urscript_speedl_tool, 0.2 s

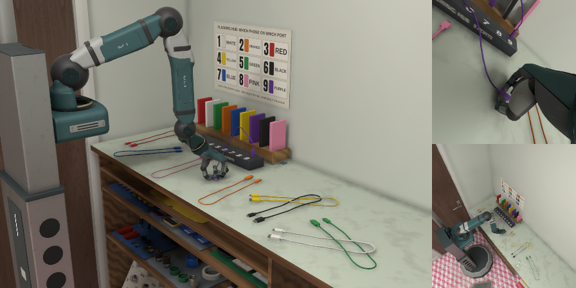R -11 733 1784, -2 100 -1, 95 2 31, 2, tips 18 34 106, 18 58 108, 7 44 66. Base. Camera 732, 0 32 95, 100 1 0

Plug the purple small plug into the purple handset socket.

speedl(in_tool([0.001, -0.001, -0.020, 0.00, 0.00, 0.00]), a=5)
rq_move(255)
set_thumb([0.000, 0.000, 0.000])
set_index([0.000, 0.000, 0.000])
set_middle([0.000, 0.000, 0.010])
set_base([0.000, 0.000, 0.00])
